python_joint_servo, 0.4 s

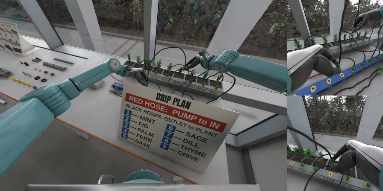R joints 88 52 -90 85 55 -32 91, 679 -254 191, 31 58 -75, 90 -44 4, 3, tips 13 33 124, 16 58 125, 7 44 66. L joints 74 17 -72 57 100 -45 10, 606 -16 123, -31 -58 -75, -89 45 2, 3, tips 13 -33 124, 16 -58 125, 7 -44 66. Torso joints 301. Base. Head 0 50. Camera 148 0 552, 64 0 -77, 0 -100 0
right.servo_j([1.536, 0.901, -1.573, 1.478, 0.955, -0.565, 1.590])
right.gripper.move(0.003)
right.move_thumb(0.013, 0.033, 0.124)
right.move_index(0.016, 0.058, 0.125)
right.move_middle(0.007, 0.044, 0.066)
left.servo_j([1.294, 0.294, -1.255, 0.999, 1.753, -0.781, 0.169])
left.gripper.move(0.003)
left.move_thumb(0.013, -0.033, 0.124)
left.move_index(0.016, -0.058, 0.125)
left.move_middle(0.007, -0.044, 0.066)
torso.move(0.301)
base.move(0.000, 0.000, 0.000)
head.move(0.000, 0.871)

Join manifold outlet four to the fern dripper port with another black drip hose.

right.servo_j([1.397, 0.852, -1.546, 1.371, 0.891, -0.432, 1.652])
right.gripper.move(0.000)
right.move_thumb(0.016, 0.038, 0.123)
right.move_index(0.017, 0.052, 0.124)
left.servo_j([1.192, 0.205, -1.170, 0.847, 1.831, -0.768, -0.037])
left.gripper.move(0.000)
left.move_thumb(0.014, -0.039, 0.123)
left.move_index(0.017, -0.052, 0.124)
